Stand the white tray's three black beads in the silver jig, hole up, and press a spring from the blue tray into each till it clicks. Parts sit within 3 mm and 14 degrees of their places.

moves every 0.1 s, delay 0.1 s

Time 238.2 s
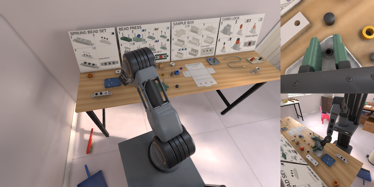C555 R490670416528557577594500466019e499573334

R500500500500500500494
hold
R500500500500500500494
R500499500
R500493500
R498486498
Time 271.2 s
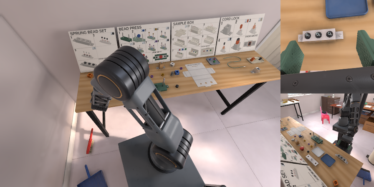C555 R442652361479557579596500526094e490551299

hold
hold
hold
hold
hold
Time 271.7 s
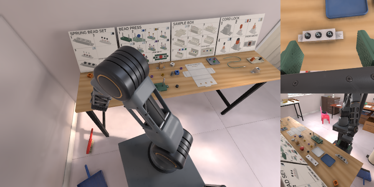C555 R442652361479557579596500526094e490551299

hold
hold
hold
hold
hold
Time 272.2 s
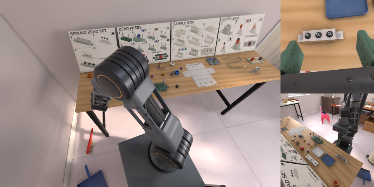C555 R442652361479557579596500526094e490551299

done
